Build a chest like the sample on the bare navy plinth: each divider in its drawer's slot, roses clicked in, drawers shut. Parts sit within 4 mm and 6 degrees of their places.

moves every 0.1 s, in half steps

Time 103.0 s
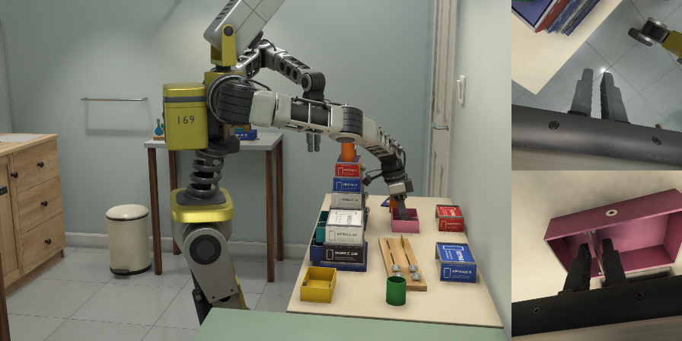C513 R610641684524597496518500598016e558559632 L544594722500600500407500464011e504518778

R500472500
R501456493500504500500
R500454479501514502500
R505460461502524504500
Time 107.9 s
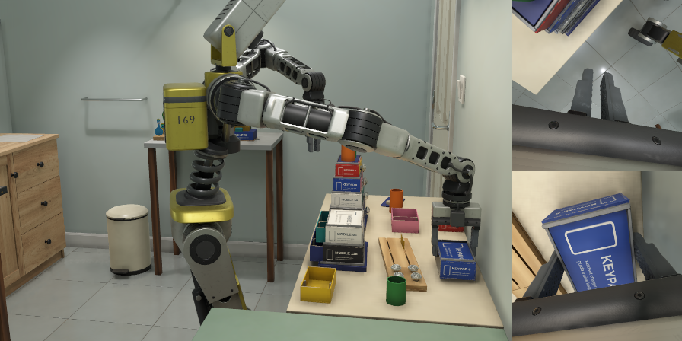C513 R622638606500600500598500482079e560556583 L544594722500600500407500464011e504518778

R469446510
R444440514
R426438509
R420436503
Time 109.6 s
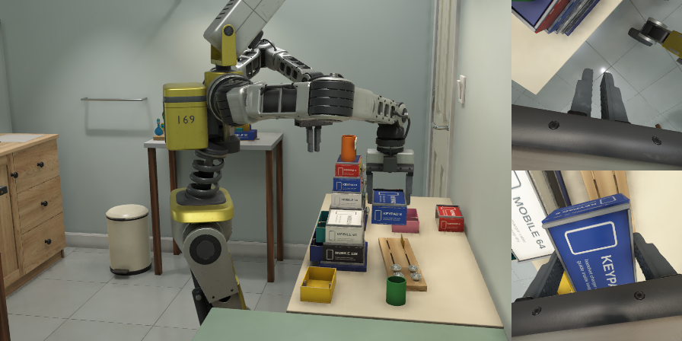C513 R580605609500600501598500482079e540535551 L544594722500600500407500464011e504518778

R439504557503500501500
R437500560504500500500
R437498560504500500500
R439500557503500501500
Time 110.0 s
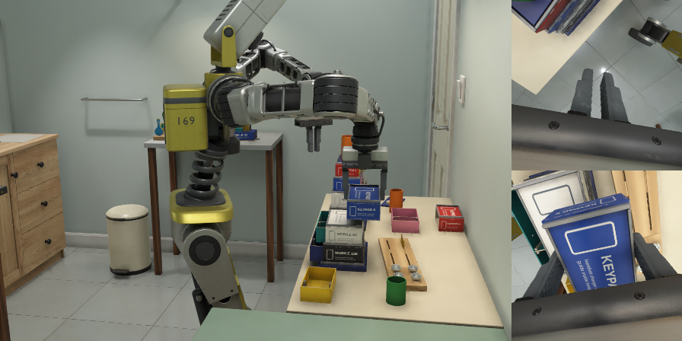C513 R568606620501600503598500482079e543533554 L544594722500600500407500464011e504519778

R446504551503500501500
R461514538
R478522523
R490524507
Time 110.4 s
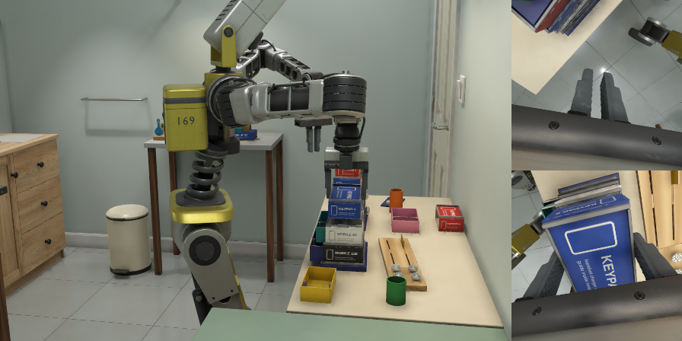C513 R558608630501600504598500482079e548534559 L544594722500600500407500464011e504519778

R498522501
R502514499
R503508496
R504502495
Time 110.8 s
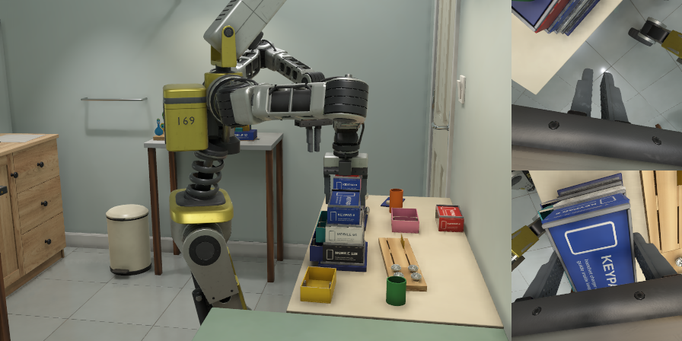C513 R558612631501600504598500482079e548536560 L544594722500600500407500464011e504519778

R504500495
R501502497498500501500e503494505
R500504500496500500500
R501504502496500500500
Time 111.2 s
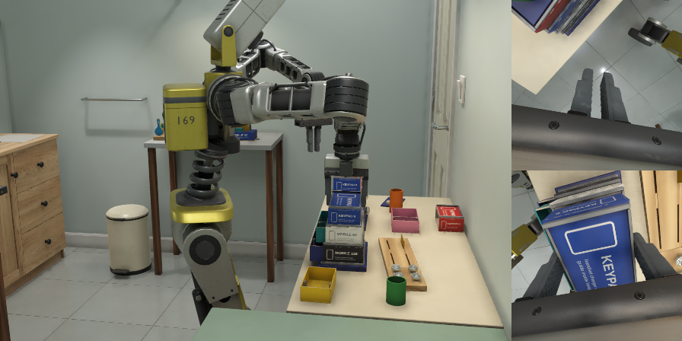C513 R558612630500600503598500482079e549535560 L544594722500600500407500464011e504518778

R501504502496500500500
R500504500
R500504500498500501500
R498504501
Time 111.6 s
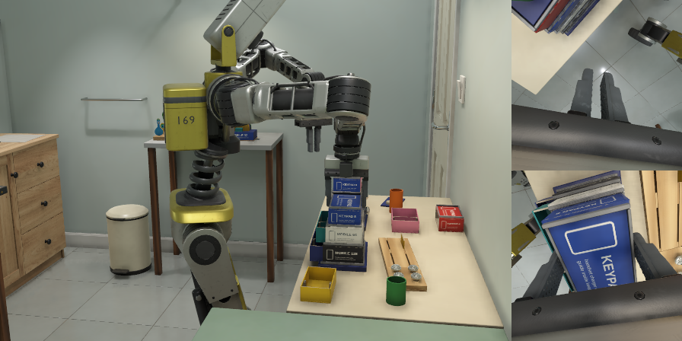C513 R558613630500600500598500482079e550535562 L544594722500600500407500464011e504518778

hold
R498502501
hold
hold
R498502501501500502515
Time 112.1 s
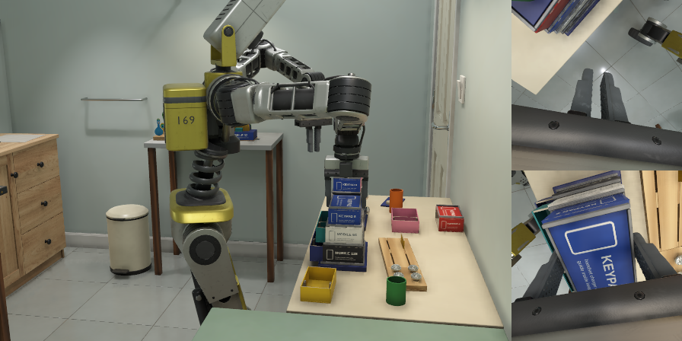C513 R558613630500600500598500482079e550535562 L544594722500600500407500464011e504518778

hold
hold
hold
R500490500
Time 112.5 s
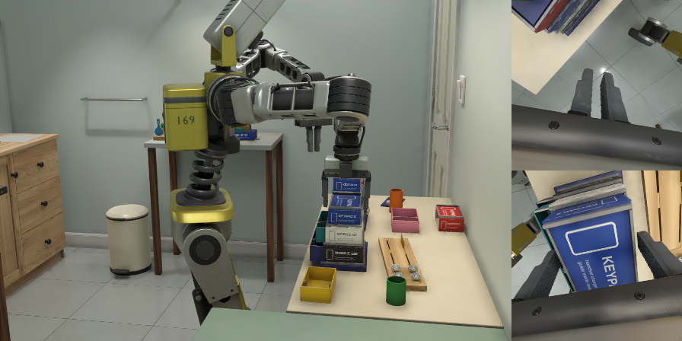C513 R558614630499600500598501482094e550536562 L544594722500600500407500464011e504518778

R500472500
R500456500
R503448501502500499500
R513452507504500498500
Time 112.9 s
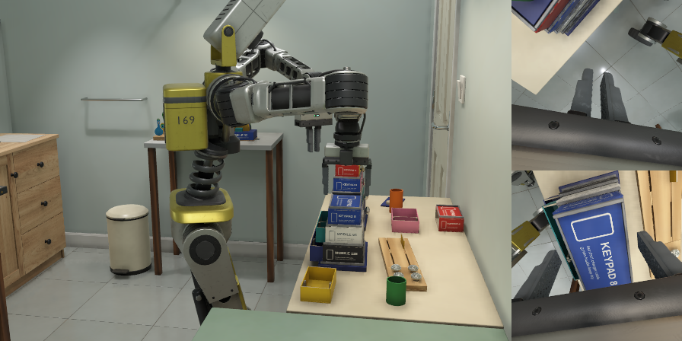C513 R559604631500600501598500482094e549532561 L544594722500600500407500464011e504518778

R525458518506500499500
R544472536508500498500
R561492552508500498500e528492540
R568510566511500499500e535500554
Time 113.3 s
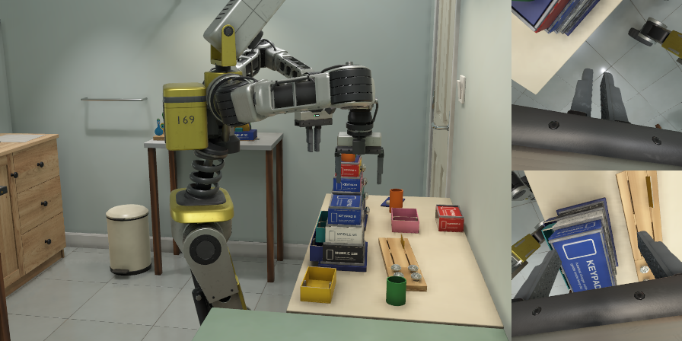C513 R569599639501600507598500482094e551530565 L544594722500600500407500464011e504518778

R568520573514500497500
R562526576514500497500
R561530577514500497500
R558534580516500496500
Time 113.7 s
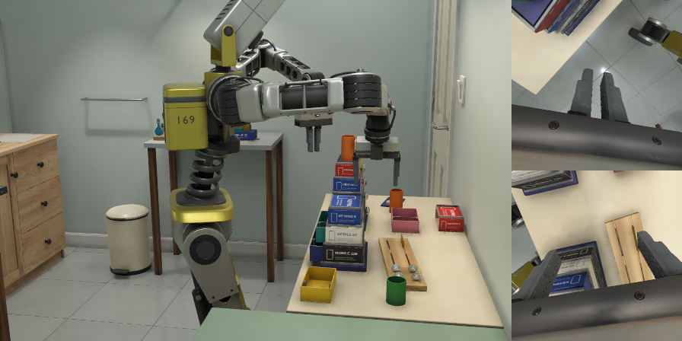C513 R583605656502598518598501482094e559534578 L544594722500600500407500464011e504518778

R555536579516500496500
R553538580513500495500
R550540582513500495500e516534569
R545544578514500497500e512534570
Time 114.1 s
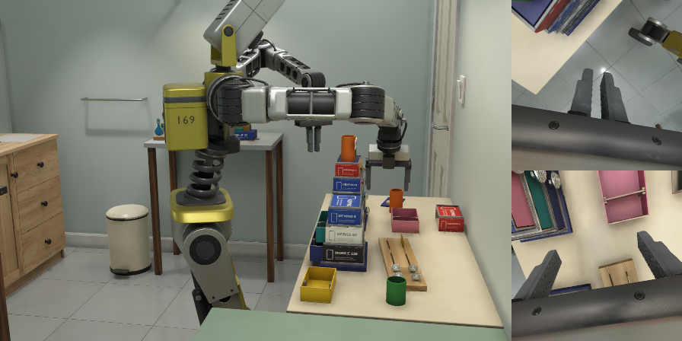C513 R594614674504596528598500483094e564542592 L544594722500600500407500464011e504518778

R540550572512502498500e506542567
R530552557510502497500
R518548534
R509534513504500498500
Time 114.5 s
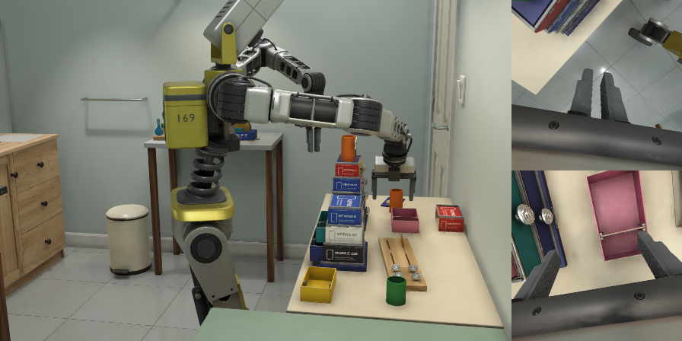C513 R600624684505594533598501482094e564551604 L544594722500600500407500464011e504518778

R502516504
hold
hold
hold
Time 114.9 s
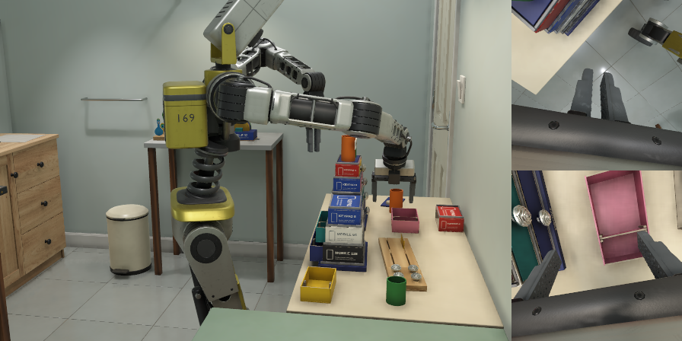C513 R600625684506594534598500482094e564552605 L544594722500600500407500464011e504518778

R503512510500500500460
R504524520500500500460
R504530525500500500460
R503530523499500498466
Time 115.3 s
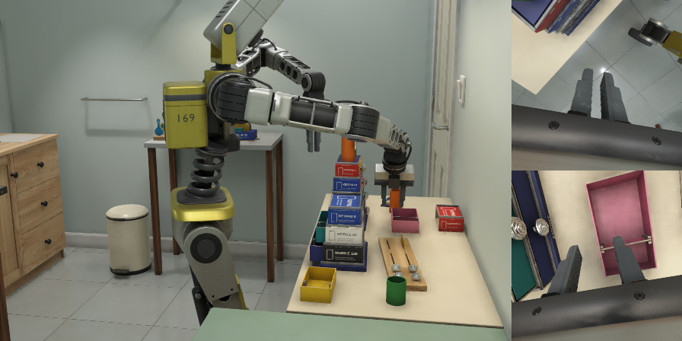C513 R601629688506594534598501482040e563555610 L544594722500600500407500464011e504518778

R504534520
R503538519
R502540512
R502536504
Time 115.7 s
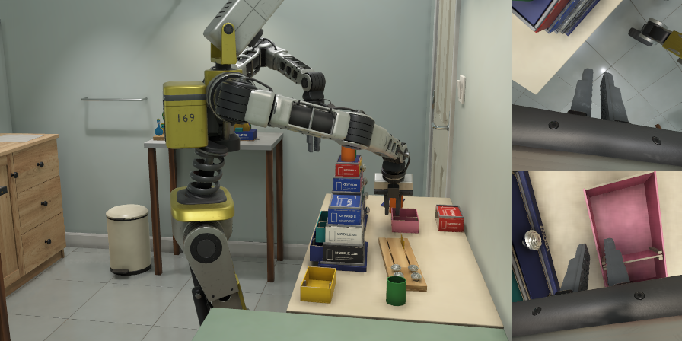C513 R601638692506594533598500482020e561561616 L544594722500600500407500464011e504518778

R500524500
hold
R500500500
hold
hold
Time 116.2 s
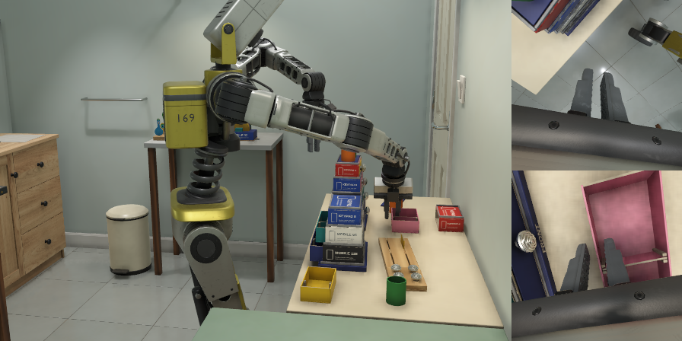C513 R601640692506594534598500482020e561563617 L544594722500600500407500464011e504518778

hold
R500500500500498500480 L500474500
R502496499 L500444500
R500478496 L500418500
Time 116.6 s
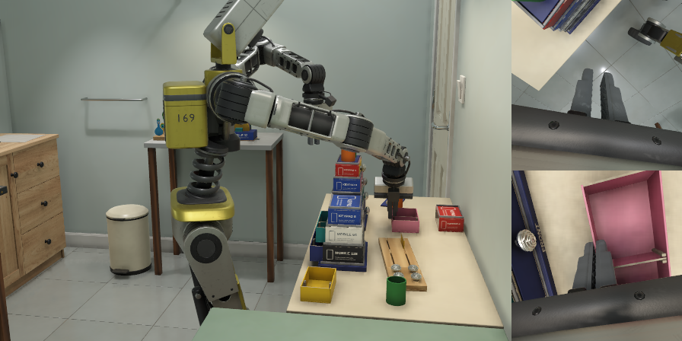C513 R601640692506594534599500483002e561563617 L544588722501600500407500464011e502516779

R500458487 L500404500
R496440466500498500500e518456448 L500398500e480462492
R490428447501496502500e516446426 L500402500e482460487
R481422438501494502500e509444414 L499420498501500502500
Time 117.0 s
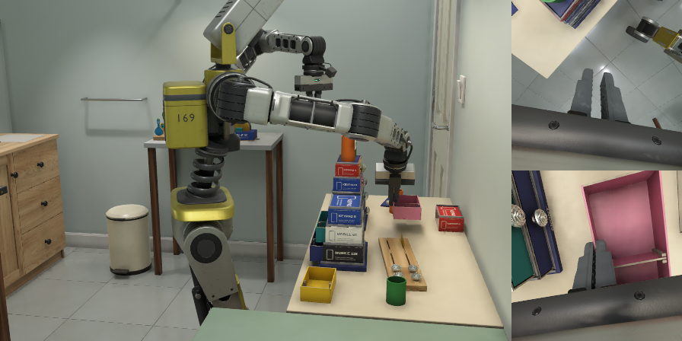C513 R600628685506594534599500484001e564554606 L544567722501600500407500464011e497508777

R467420438500492500500 L499444498
R460418444500492500500 L500472500
R453416450500494500500
R447416455500494500500
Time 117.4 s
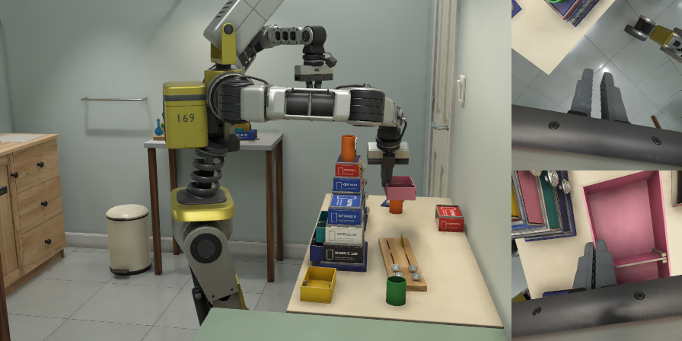C513 R591608671504594535599499490001e563543588 L544559722500600500407500464011e497506776

R440418459499492503500e482454440
R436424464499492503500e480452449
R436432468
R443450473498496501500
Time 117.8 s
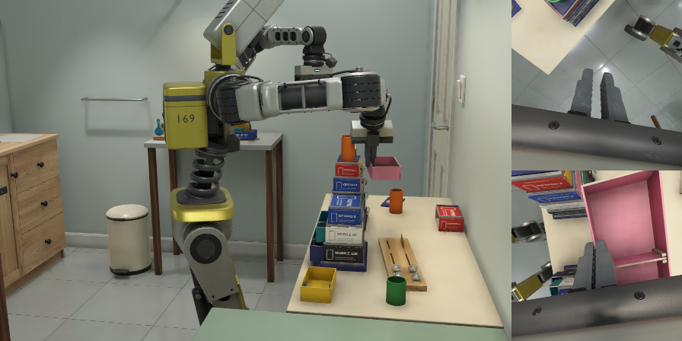C513 R579593664503594534600499494001e558533576 L544559722500600500407500464011e497506776

R454468481 L500498500
R475486491501498502500
R492496497
hold
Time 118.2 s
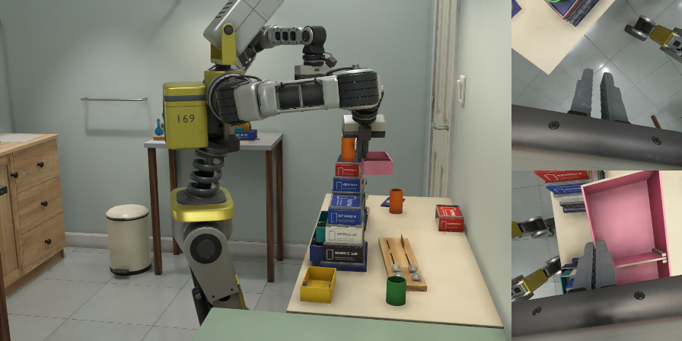C513 R573589662502594535600500495001e556532572 L544559722500600500407500464011e497506776

hold
B500500499
B500500493
B500500480
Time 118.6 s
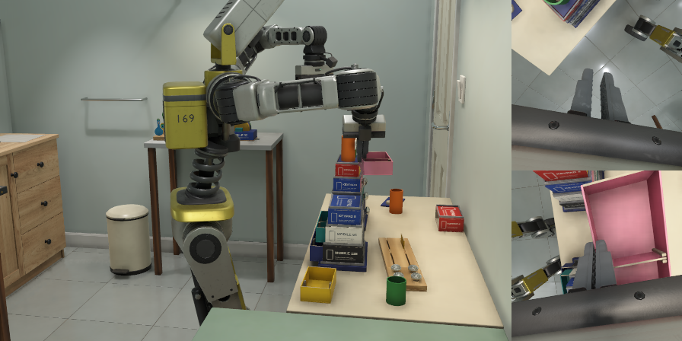C513 R573589661502594535600500495001e555532572 L544559721500600500407500464011e498506776

B500500465
R501500497 L501500497 B500500452
B500500442
B500500435
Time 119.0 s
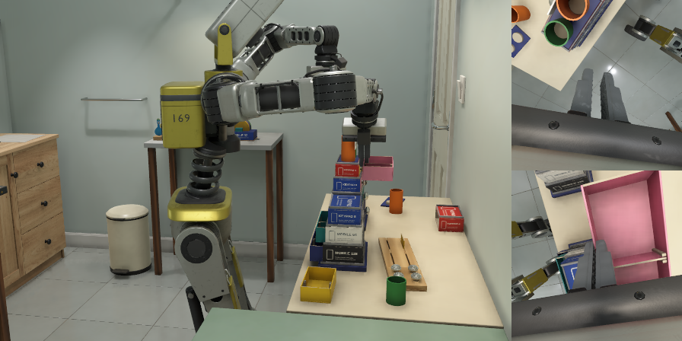C513 R572589644507594534598500478001e543532560 L554559708500600500402500480011e513506771

B500500430
R499498498 B500500428
B500500429
B500500433
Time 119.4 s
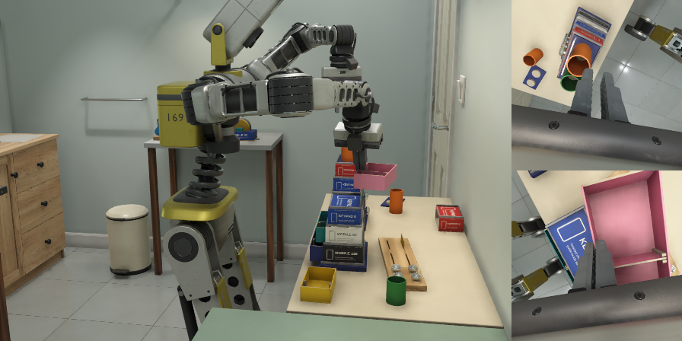C513 R566589622514594532591500458001e520532547 L562559689500600500400500501011e537506759

L500500500 B500500440
R501500502 B500500451
B500500463
B500500477
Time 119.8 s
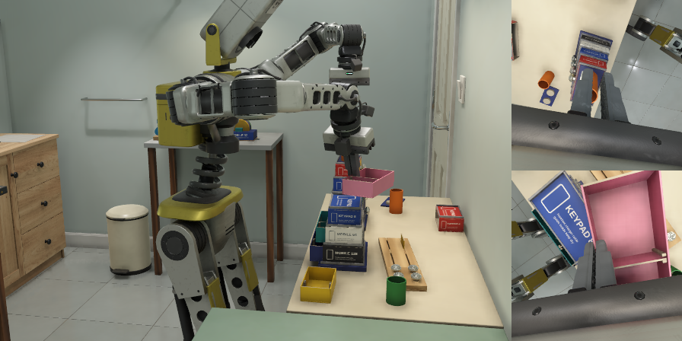C513 R560589609519594529584500446001e502532540 L566559675500600500401500515011e551506747

R501500502 L501500502 B500500490
L500500504
R501500502
L500500500
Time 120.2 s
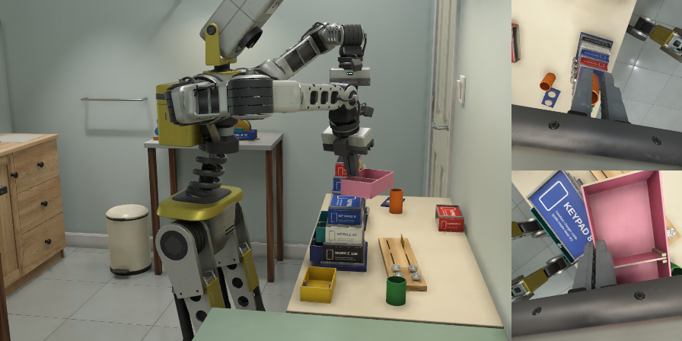C513 R560589608519594529584500445001e500532540 L566559675500600500401500516011e553506746

hold
hold
hold
R489480508
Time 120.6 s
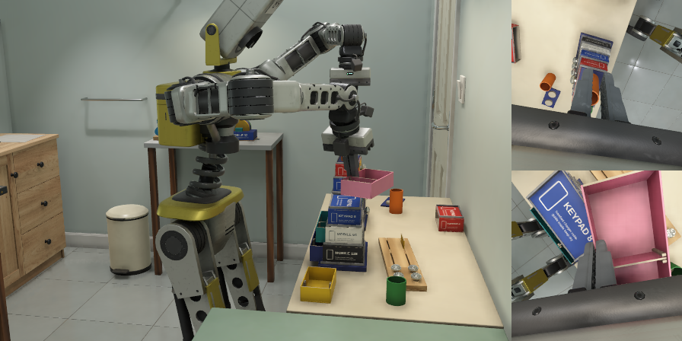C513 R559589608519594529584500445001e500532540 L566559675500600500401500516011e553506746

R474458516
R462438522500498500500
R449430524500494500500
R440430527500486500500
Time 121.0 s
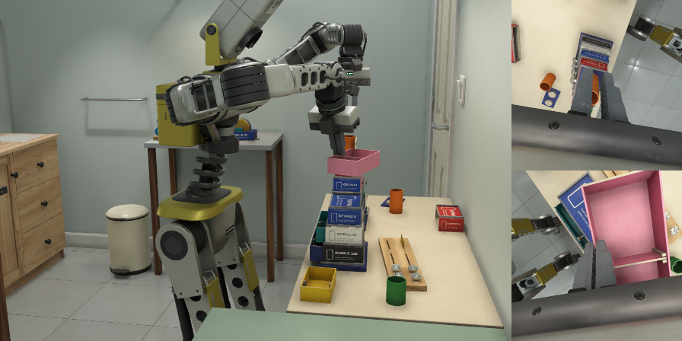C513 R550575613518594530585500448001e497526539 L566559675500600500401500516011e553506746

R432438529500480500500e481466499
R430460530500478500500e483474498
R433488531501478502500e490488498
R442524531499476503500e504508500
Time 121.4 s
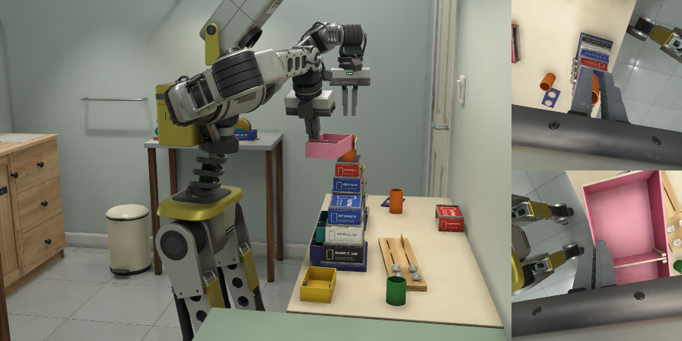C513 R537568619514594532592500461001e494521539 L566559675500600500401500516011e553506746

R452554530498476501500e513520500
R462578527500476500500e520532503
R470590525500476500500
R478596523500482500500
